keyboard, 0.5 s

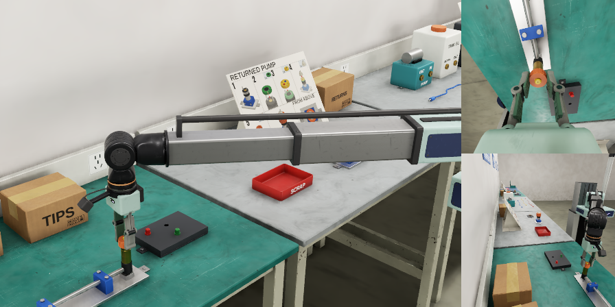R -233 833 1314, 0 100 0, -62 0 79, 30. Base. Camera 949, 1 42 91, 100 -2 0

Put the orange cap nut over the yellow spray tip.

> e3 x30
